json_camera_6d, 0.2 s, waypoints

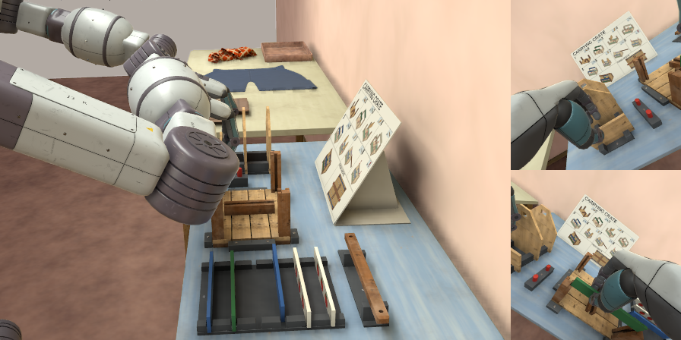R -91 -36 1335, 9 93 37, 99 -12 7, 2, tips 22 48 153, 30 71 155, 6 69 155. L -105 -117 1601, 17 91 39, -98 17 3, 22, tips 21 -37 154, 30 -79 154, 6 -79 154. Base. Camera 623, -3 -92 -38
{"right": {"position": [-0.091, -0.036, 1.335], "rotation": [-0.114, -0.360, 0.926, 0.990, -0.122, 0.075], "gripper": 0.002, "thumb": [0.022, 0.048, 0.153], "index": [0.030, 0.071, 0.155], "middle": [0.006, 0.069, 0.155]}, "left": {"position": [-0.105, -0.117, 1.601], "rotation": [0.043, 0.387, -0.921, -0.985, 0.171, 0.026], "gripper": 0.022, "thumb": [0.021, -0.037, 0.154], "index": [0.030, -0.079, 0.154], "middle": [0.006, -0.079, 0.154]}, "base": [0.000, 0.000, 0.000]}

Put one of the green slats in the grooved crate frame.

{"right": {"position": [-0.091, -0.030, 1.337], "rotation": [-0.123, -0.359, 0.925, 0.989, -0.125, 0.083], "gripper": 0.000, "thumb": [0.023, 0.060, 0.149], "index": [0.029, 0.064, 0.152], "middle": [0.006, 0.064, 0.153]}, "left": {"position": [-0.105, -0.117, 1.601], "rotation": [0.043, 0.387, -0.921, -0.985, 0.171, 0.026], "gripper": 0.022, "thumb": [0.022, -0.036, 0.153], "index": [0.030, -0.079, 0.155], "middle": [0.006, -0.079, 0.154]}, "base": [0.000, 0.000, 0.000]}
